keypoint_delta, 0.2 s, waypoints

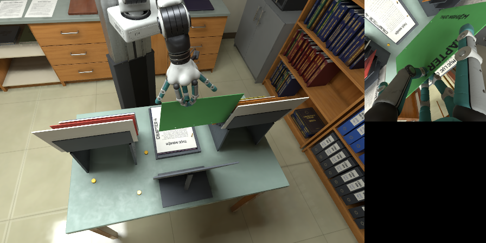R 57 513 437, 23 95 -21, 13 -25 -96, 0, tips 0 -6 145, 100 -33 140, 6 6 147, -5 6 147, -100 -32 140. Base. Camera 978, 6 82 57, 100 -8 0

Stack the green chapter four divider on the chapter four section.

R458499492500503522502500497t500518487i500500500m484482484r515481483l499500500 B500500500
